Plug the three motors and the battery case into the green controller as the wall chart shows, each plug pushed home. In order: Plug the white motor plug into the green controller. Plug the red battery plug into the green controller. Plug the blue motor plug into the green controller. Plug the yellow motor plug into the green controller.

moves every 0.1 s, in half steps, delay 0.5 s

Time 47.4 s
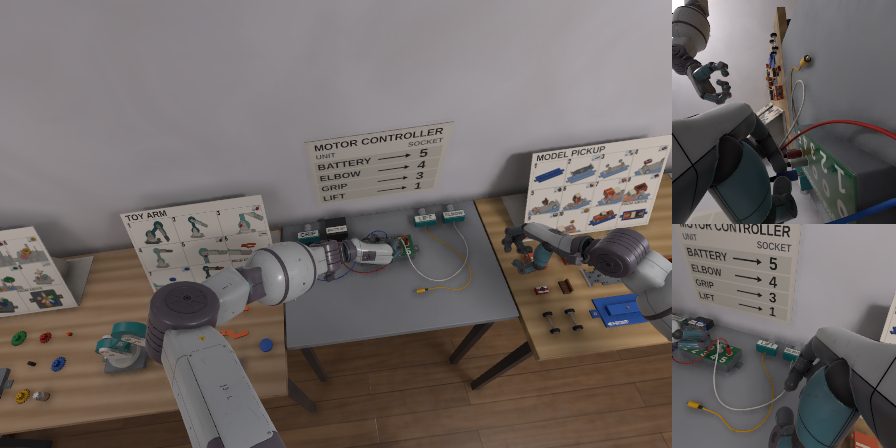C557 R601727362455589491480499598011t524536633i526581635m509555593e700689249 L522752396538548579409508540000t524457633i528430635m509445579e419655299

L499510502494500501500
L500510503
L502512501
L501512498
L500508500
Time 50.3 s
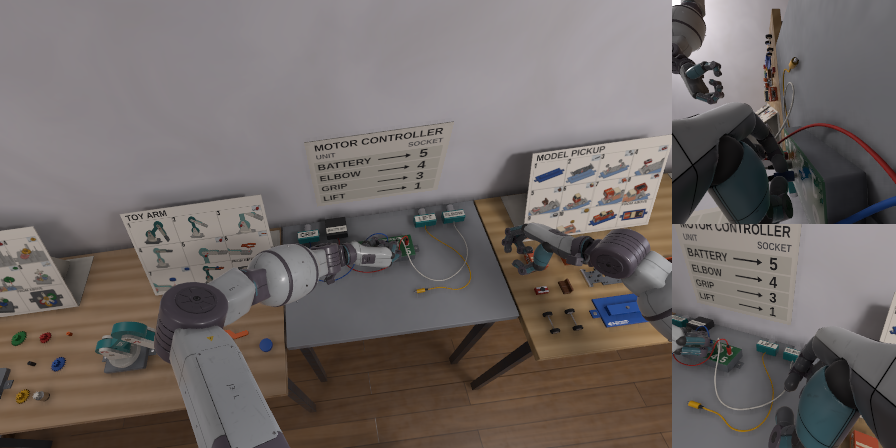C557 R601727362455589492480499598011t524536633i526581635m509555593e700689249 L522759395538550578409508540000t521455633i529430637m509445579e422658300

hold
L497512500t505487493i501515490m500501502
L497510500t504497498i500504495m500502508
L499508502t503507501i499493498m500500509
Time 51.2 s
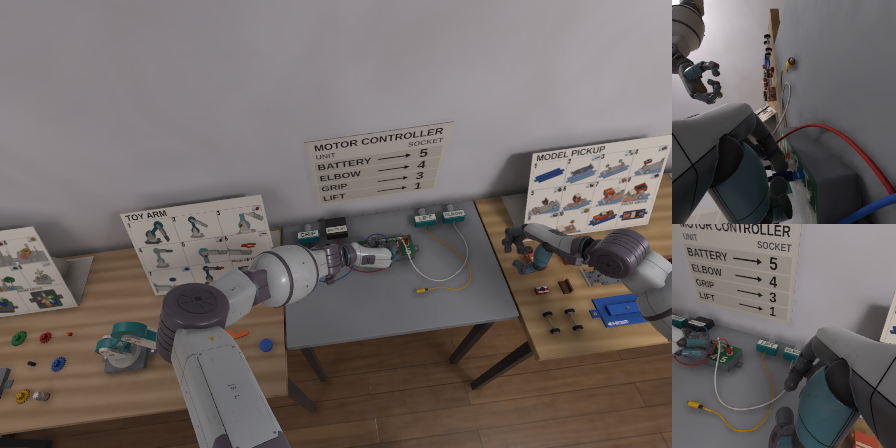C557 R601728362455589491480499598011t524536633i526581635m509555593e700689249 L522760395538550578409508540000t521455632i528429636m509445583e422659300

L487486478498498499500
L485476471495494496500
L485468466490490493500
L483458462483484490500
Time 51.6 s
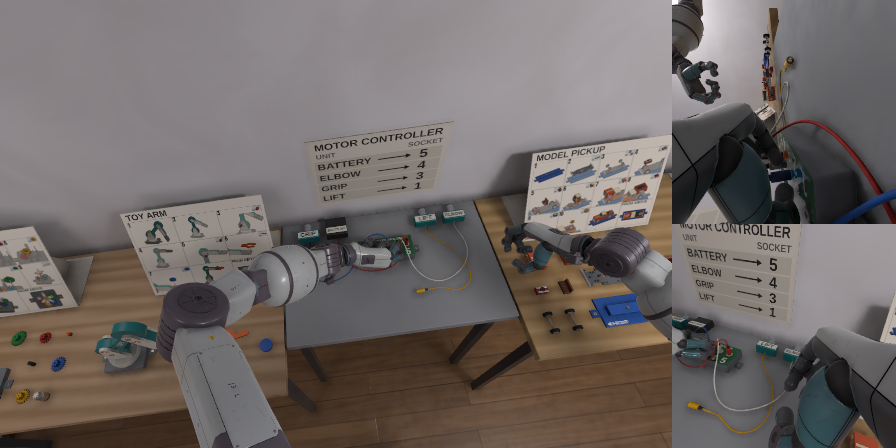C557 R601727362455589492480499598011t524536633i526581635m509555593e700689250 L522760396538550578409508540012t525465634i526419635m509446592e422659300

L483452460478478486500
L479450462478476483500e449490449
L475458464478476483500e451496445
L471464468476476485500e453506442
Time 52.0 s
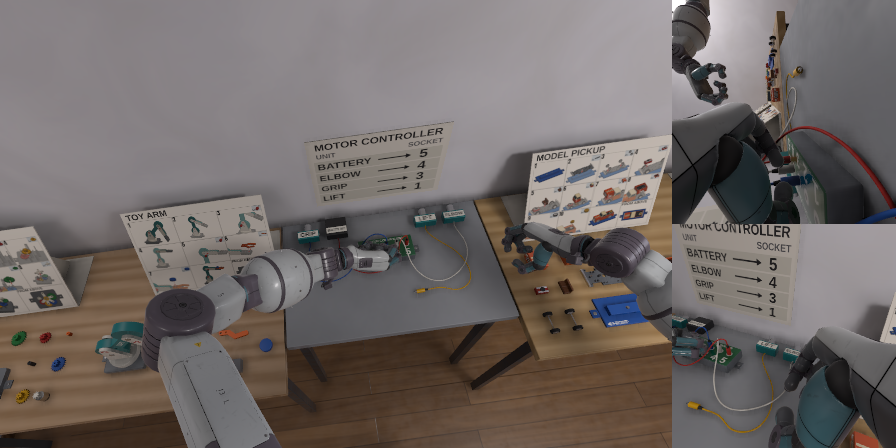C557 R601727362455589492480499598011t524536633i526581635m509555593e700689249 L519756391536552577407511536010t524464633i526420635m509446593e417658296

L467474470475476484500e457518440
L462482474476474482500e460526437
L460486477478474483500e464530435
L460490477478476483500e466540432
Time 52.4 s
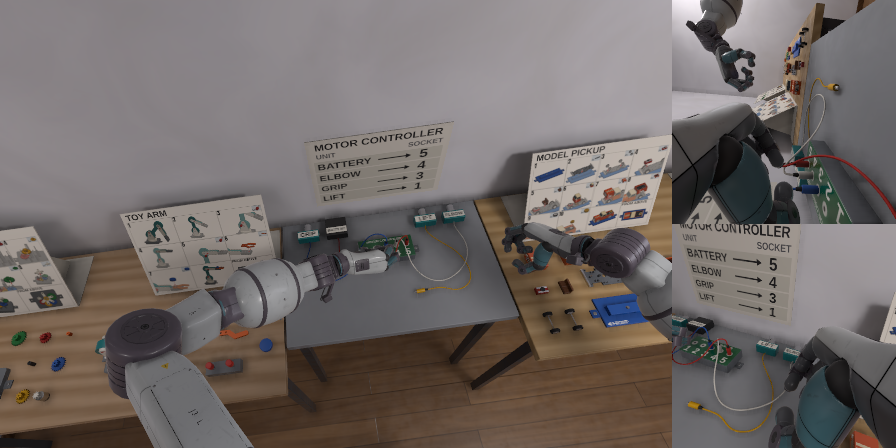C557 R601727362455589492480499598011t524536633i526581635m509555593e700689249 L514746382530560574405525518010t524464633i526420635m509446593e406655286

L458488479478474483500e470550427
L458490476476474485500
L458486479478474483500
L457490477478474483500
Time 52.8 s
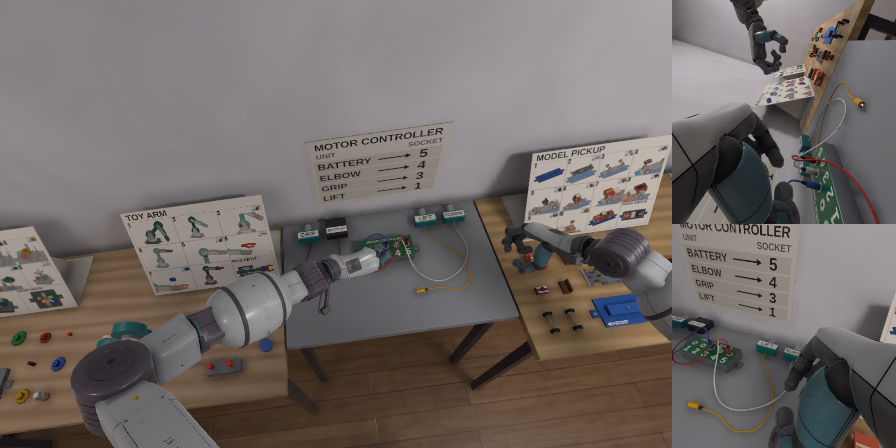C557 R601727362455589492480499598011t524536633i526581635m509555593e700689249 L507741376524570567408538493010t524464633i526420635m509446593e396658273

L456490479478474483500
L456488479478474486500
L457490477476474485500
L457490477478474483500
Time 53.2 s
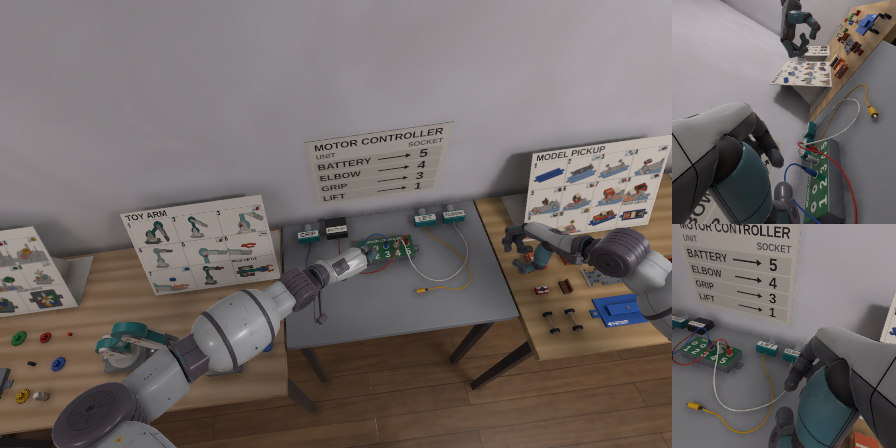C557 R601727362455589492480499598011t524536633i526581635m509555593e700689249 L498738370521579558416545469010t524464633i526420635m509446593e390667258

L458490479478474483500
L457490480476474485500
R496502499 L458488479476474485500
R478512496499500502500 L456490479476474485500
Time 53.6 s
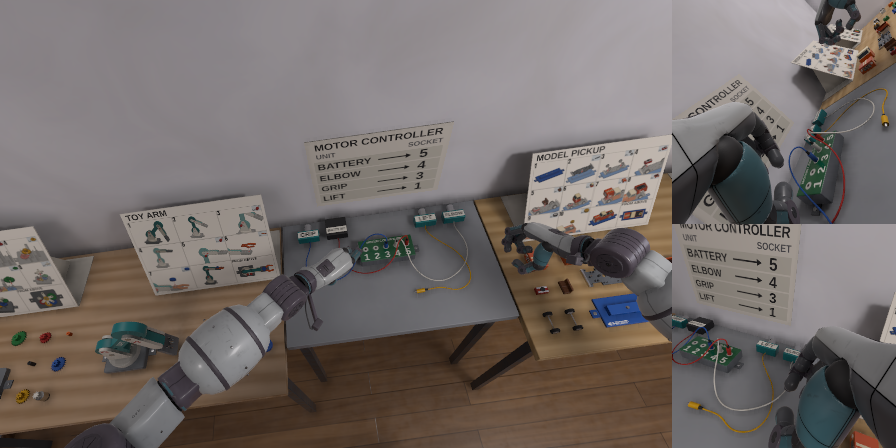C557 R601727362455589492480499598011t524536633i526581635m509555593e700689249 L488736365520586547430546445010t524464633i526420635m509446593e387677243

R454526491498502503500 L456490479476474485500
R428538486499502504500 L456490479476476485500
R412544484499500504500 L456490479476476485500
R406546482498500506500 L456490479476474485500
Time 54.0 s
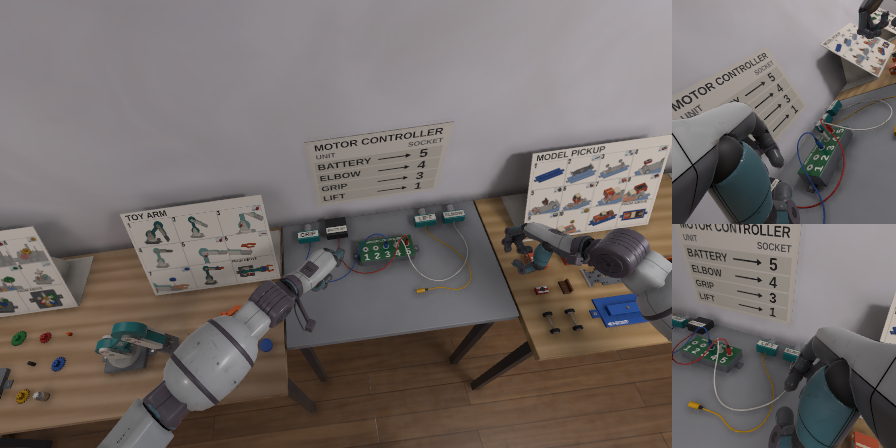C557 R601727362455589492480499598011t524536633i526581635m509555593e700689249 L479734360524591535449543425010t524464633i526420635m509446593e385678233

R409546481498502506500 L457490477476474485500
R415550483499502504500 L457488477476474485500
R422552484499500504500 L457490477475474484500e486460479
R438558486499500504500 L454490478475474484500
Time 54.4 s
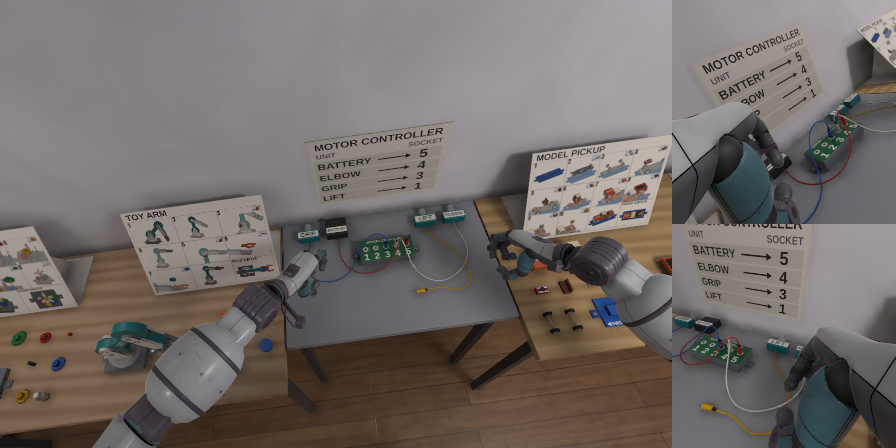C557 R590734360453588491481500598011t524536633i526581635m509555593e695697251 L470732355529593524469533411010t524464633i526420635m509446593e382674226

R456562492 L456490479476476485500
R471558495500502503500 L464494481480480487500
R481544496 L471494485484484491500
R492524497 L484496491491492496500
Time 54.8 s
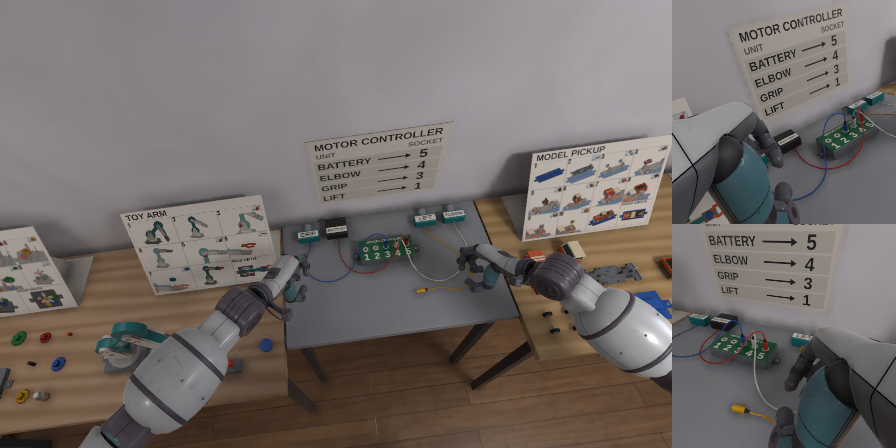C557 R570744356449586490481501598011t524536633i526581635m509555593e683712252 L461729349537592514491518402010t524464633i526420635m509446593e379668220

R497506500
R500500500
hold
R499502502
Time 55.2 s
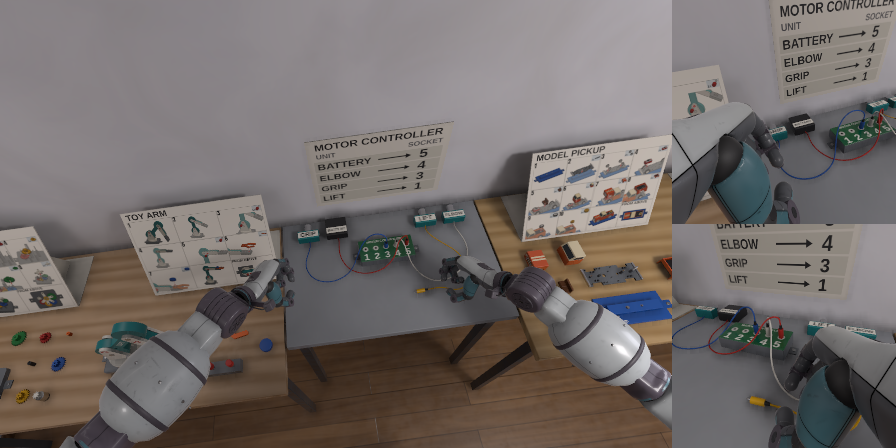C557 R561756354447584490482501598011t524536633i526581635m509555593e674721250 L452727345545589506509502400010t524464633i526420635m509446593e377660215

R486508505
R473518510500498500500
R461528515
R453534519
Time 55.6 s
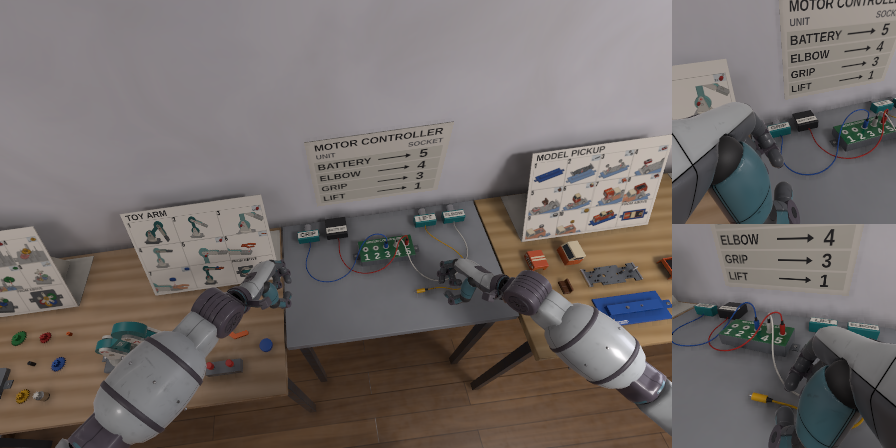C557 R560758354447584490482501598011t524536633i526581635m509555593e672722249 L451727344546589504511499401010t524464633i526420635m509446593e376658214

R454536515
R462534511503500500500
R478532506
R490530500
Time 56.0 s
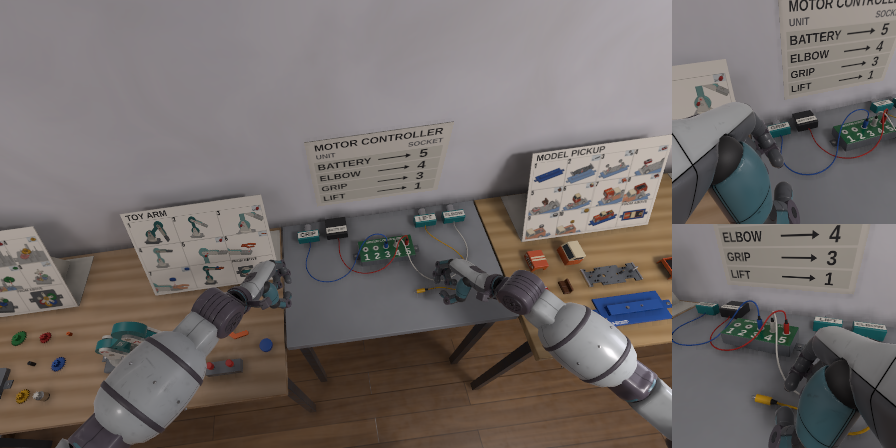C557 R557761356447584490481500598011t524536633i526581635m509555593e670724251 L451727344546589504511499401010t524464633i526420635m509446593e376659214

R497524498500500500500
R498516499
hold
R500506500
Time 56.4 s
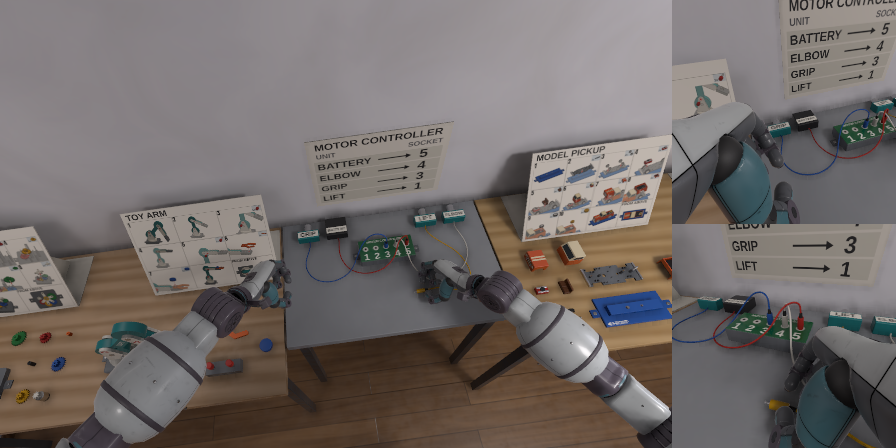C557 R547768359447584490481500598011t524536633i526581635m509555593e660730254 L451727344546589504511499401010t524464633i526420635m509446593e376659214

hold
Rt499501501
Ri500498500
R500504500t500504501i501495500
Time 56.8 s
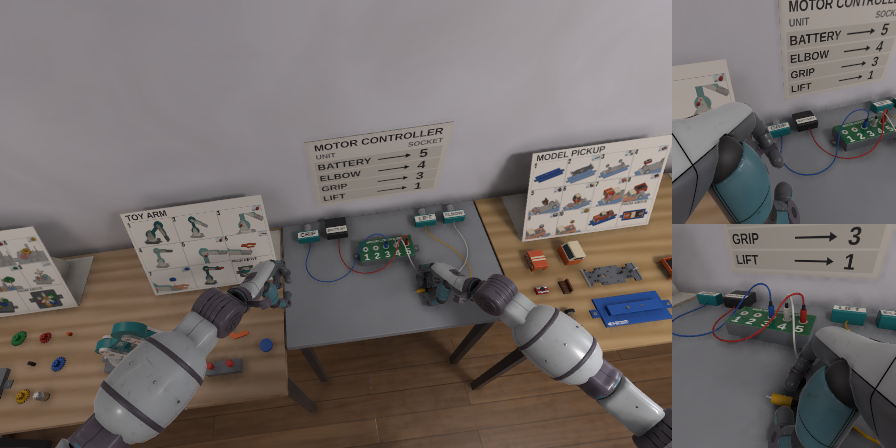C557 R547772359447584490481500598011t524536633i526581635m509555593e658731253 L451727344546589504511499401010t524464633i526420635m509446593e376658214

R500502500
Ri500495500
Rt499502500i500495500
Rt499502500i500495500
R500500500t499503500i501495500
Rt499504500i501495500
Rt499504500i500495500
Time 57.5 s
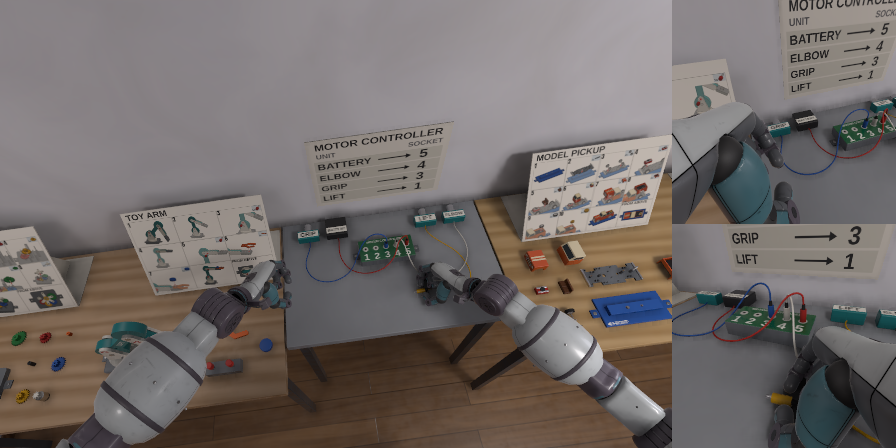C557 R547772358447584490481500598007t525538633i527577635m509555593e658731253 L451727344546589504511499401010t524464633i526420635m509446593e376659214

R500502500t500501499i500499499m500500499
Rt500503498i500497498m500500497
Rt500505497i501495497m500499496
Rm500499496
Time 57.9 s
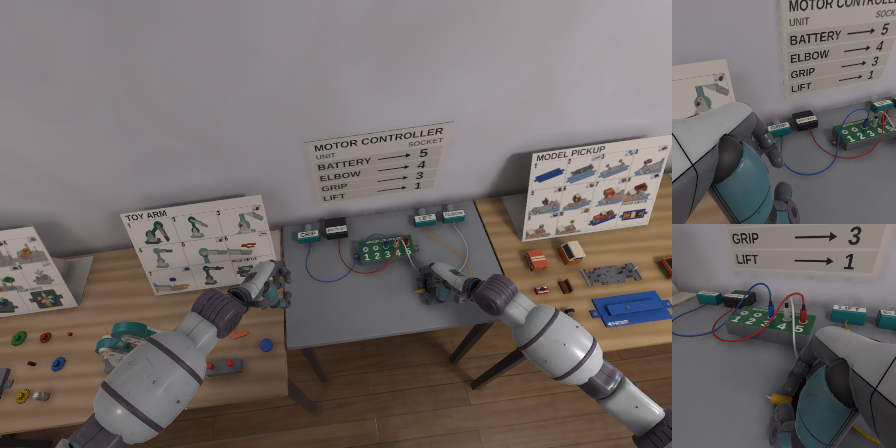C557 R547772358447584490481500598002t525541633i527571635m509555593e658731253 L451727344546589504511499401010t524464633i526420635m509446593e376659214

Rt500503499i501497499m500500496
Rm500500496
Rm500500496
Ri500497499m500500497
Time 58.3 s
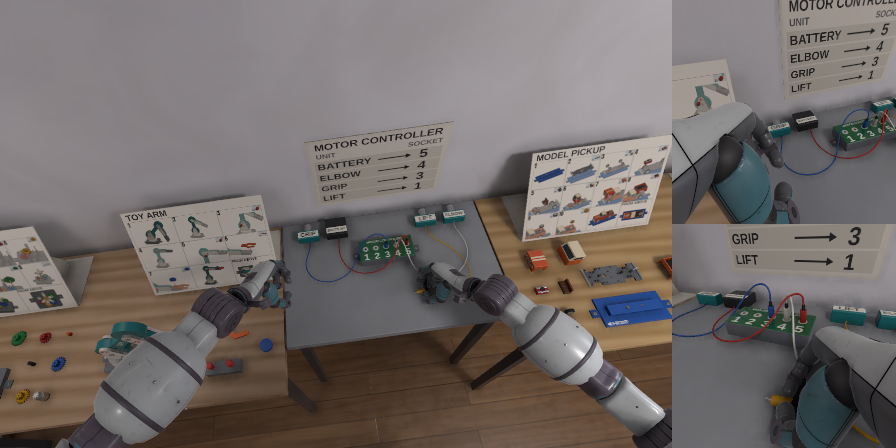C557 R547772358447584490481500598000t525542633i527570635m509555592e658731253 L451727344546589504511499401010t524464633i526420635m509446593e376658214

R500498500
R498482499502498494500t500504499i500496498m500501498
R494466501506498489500m500501497
R488454506508498483500t500505499i501495498
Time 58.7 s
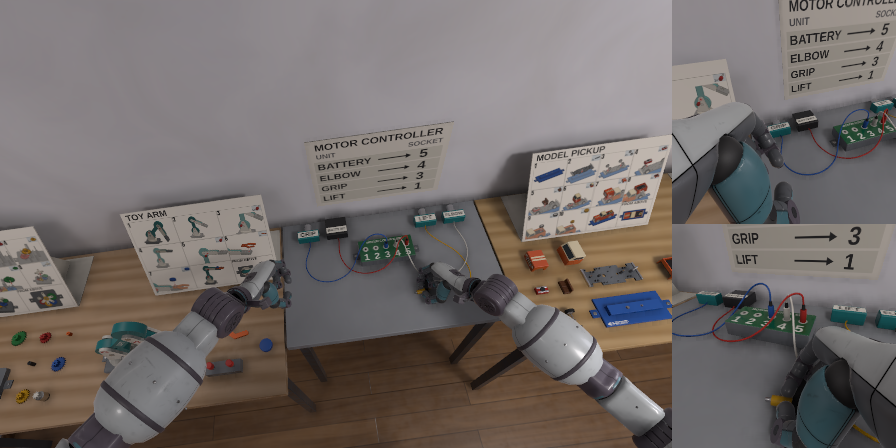C557 R547772358447584490481500598000t525542633i528569635m509554587e658731253 L451727344546589504511499401010t524464633i526420635m509446593e376658214

R482452511510496477500i501496498m500500497
R472446521512496471500t501505498i501495498
R464446525513496467500t501506497i501494497m500500498
R458444529515494464500t501507497
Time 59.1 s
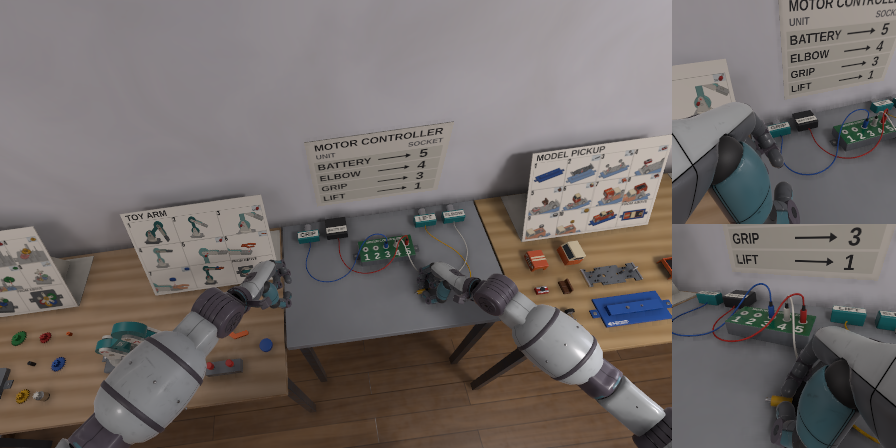C557 R547771358449585490480500598000t524542633i527569636m509555584e658731254 L451727344546589504511499401010t524464633i526420635m509446593e376659214

R457446530516494462500i501493496
R455450529517494465500t501508496i501492495
R454454531517496465500i502491495
R452460534515496464500i501493496m500501499
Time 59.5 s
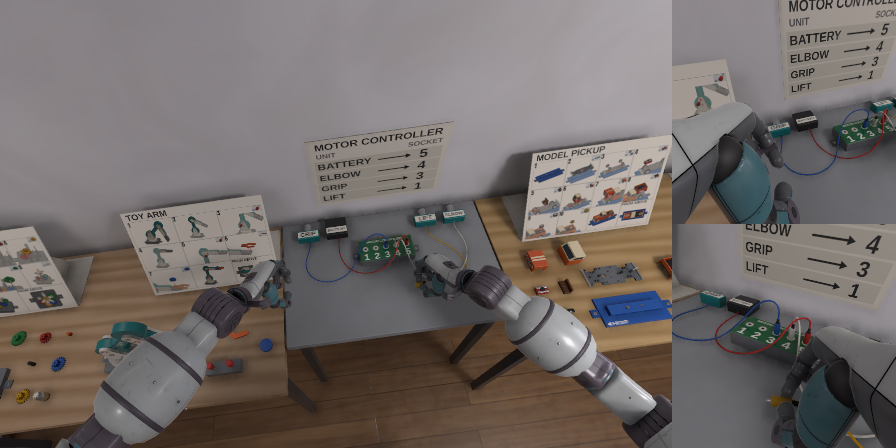C557 R544761361463593495478496597000t524543634i527569636m509555580e654731261 L451727344546589504511499401010t524464633i526420635m509446593e376659214

R448468536515494464500i501492496
R444476538516494462500t501509496i502492495e427470573
R441482541516494462500t501507497i501493496
R440486543515496464500t501508497i502492496
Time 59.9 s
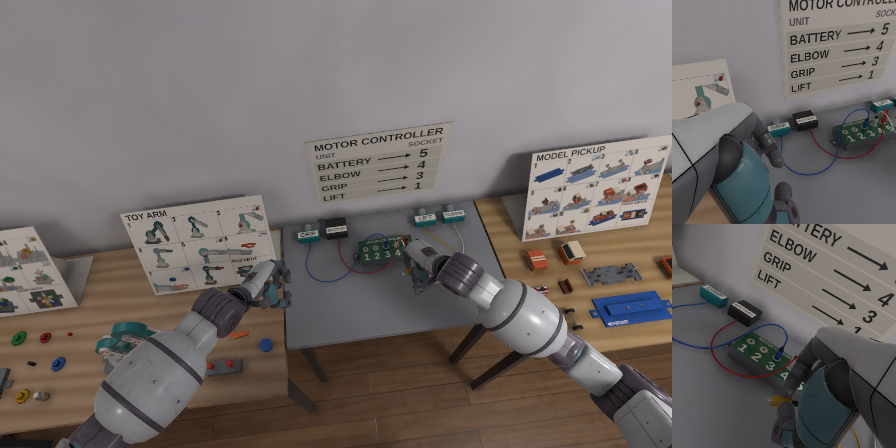C557 R536750368489599506472491596000t524543633i527569636m509555579e642729277 L451727344546589504511499401010t524464633i526420635m509446593e376659214

R437492543517496465500t501509496
R436496545517494465500
R438498546517494465500
R443504542515494466500e424462541
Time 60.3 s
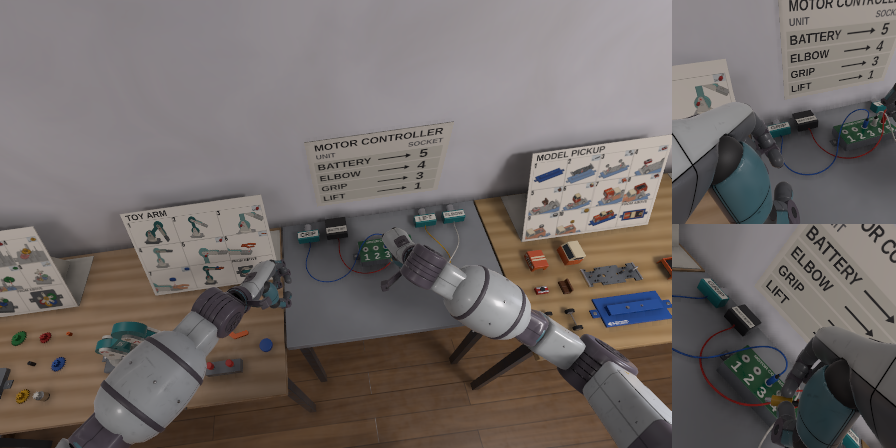C557 R526743376515597517466489593000t524543633i527569636m509556578e626724293 L451727344546589504511499401010t524464633i526420635m509446593e376659215

R447510537515494466500
R460522530514494468500
R472534521515494471500
R488544513513494472500 L500500500
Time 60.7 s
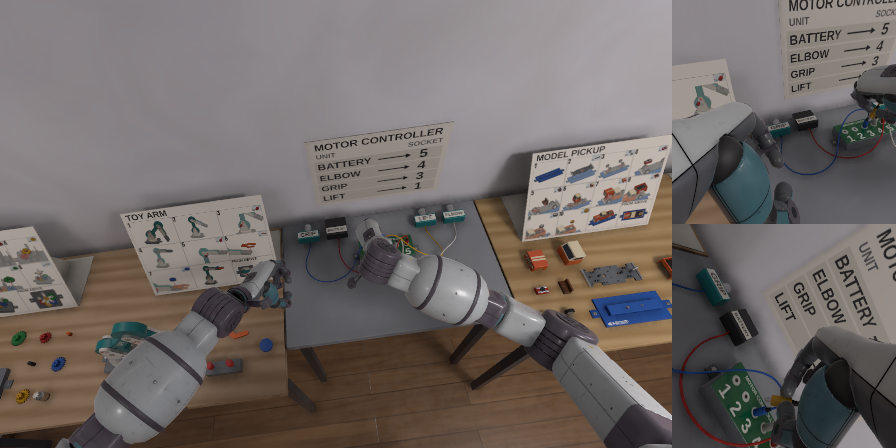C557 R514740386540587529459488591000t524543633i528569636m509556578e608717305 L451727344546589504511499401010t524464633i526420635m509446593e376659214

R498552506512494474500
R503550502510496477500t501507497
R504540501508496483500t501506497i500493496
R502522501t501507497
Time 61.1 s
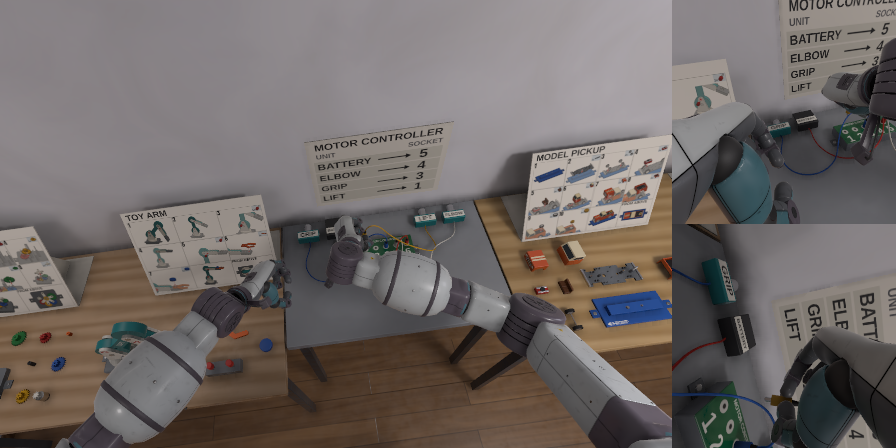C557 R504741395559570540453490588000t524543633i528569636m509556578e592710312 L451727344546589504511499401010t524464633i526420635m509446593e376659214

Rt501505498i500495498
R498500499500500500500t501504498
Ri501496498m500499501
hold
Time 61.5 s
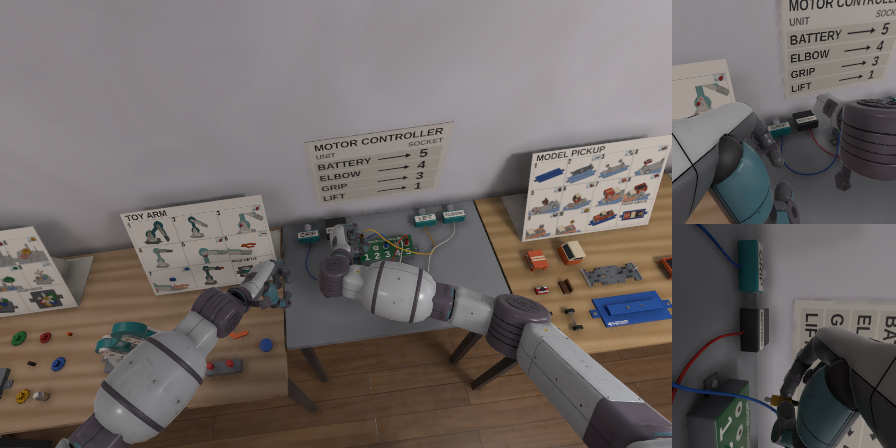C557 R503750397570553547449492585000t524543633i528569636m509556578e585710311 L451727344546589504511499401010t524464633i526420635m509446593e376659215

hold
R502502501
R503506500
R501510498
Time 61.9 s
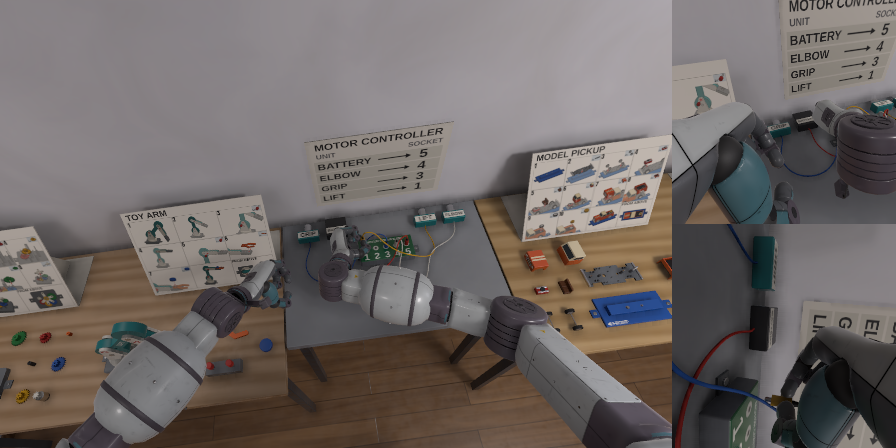C557 R503753398571550549448492585000t524543633i527569636m509556578e585711310 L451727344546589504511499401010t524464633i526420635m509446593e376659214

R500512497501500498500e499498502
R501510496
R504508495
R506506492
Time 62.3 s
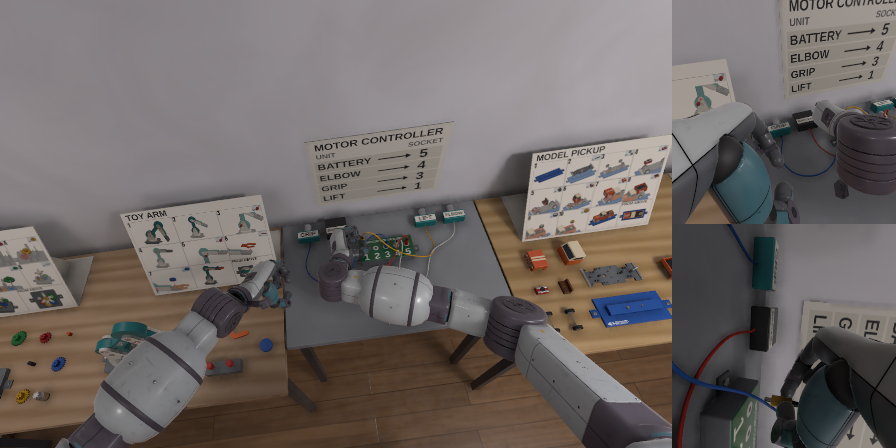C557 R503753398571550549448492585000t524542633i528569636m509555579e585711310 L451727344546589504511499401010t524464633i526420635m509446593e376659214

R508502493
R506500492
R506500492
R505502494
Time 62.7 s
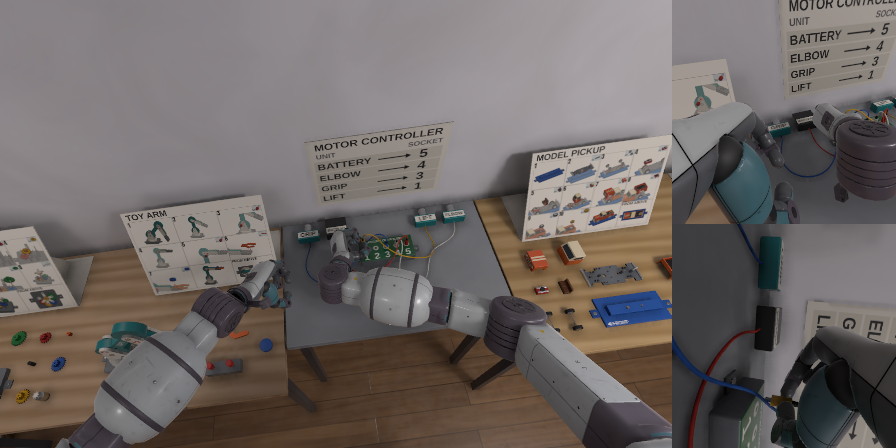C557 R503755397572549549447492585000t524542633i528569636m509555579e585711310 L451727344546589504511499401010t524464633i526420635m509446593e376659214

R504504495
R501506498
R500506500
R500508500
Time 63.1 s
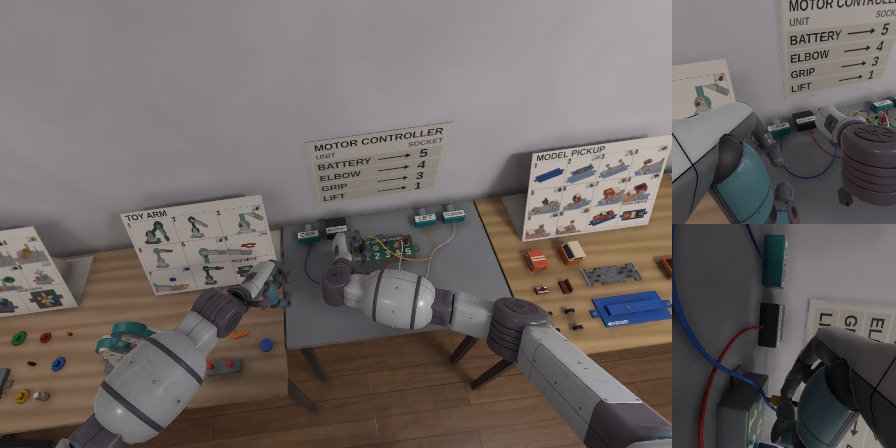C557 R505756395572549549447492585000t524542633i528569636m509555579e586712310 L451727344546589504511499401010t524464633i526420635m509446593e376659214

R502508501t501506498i501495497m500501499
R502506501i501494496
Rt501507497i501493496
Rt502508497i502492496
